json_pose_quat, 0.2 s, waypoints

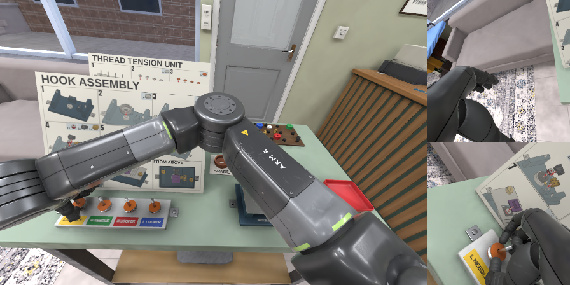R 470 123 23, 1 1 -100, 100 -4 1, 12, tips 18 28 107, 17 65 108, 7 44 66, -10 41 59, -22 41 53. L 419 370 312, 0 0 -100, -100 0 0, 96, tips 15 12 123, 21 -106 124, 4 -106 125, -13 -107 122, -28 -104 102. Base. Head -29 32. Camera 153 -41 416, 65 -41 -64, -48 -87 8
{"right": {"position": [0.470, 0.123, 0.023], "rotation": [0.000, -0.721, -0.693, -0.004], "gripper": 0.012, "thumb": [0.018, 0.028, 0.107], "index": [0.017, 0.065, 0.108], "middle": [0.007, 0.044, 0.066], "ring": [-0.010, 0.041, 0.059], "little": [-0.022, 0.041, 0.053]}, "left": {"position": [0.419, 0.370, 0.312], "rotation": [0.001, 0.708, -0.707, -0.001], "gripper": 0.096, "thumb": [0.015, 0.012, 0.123], "index": [0.021, -0.106, 0.124], "middle": [0.004, -0.106, 0.125], "ring": [-0.013, -0.107, 0.122], "little": [-0.028, -0.104, 0.102]}, "base": [0.000, 0.000, 0.000], "head": [-0.505, 0.560]}

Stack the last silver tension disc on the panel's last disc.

{"right": {"position": [0.471, 0.124, 0.026], "rotation": [0.000, -0.721, -0.693, 0.000], "gripper": 0.014, "thumb": [0.018, 0.026, 0.107], "index": [0.017, 0.067, 0.108], "little": [-0.021, 0.041, 0.053]}, "left": {"position": [0.418, 0.370, 0.312], "rotation": [0.000, 0.708, -0.707, -0.001]}, "head": [-0.491, 0.562]}
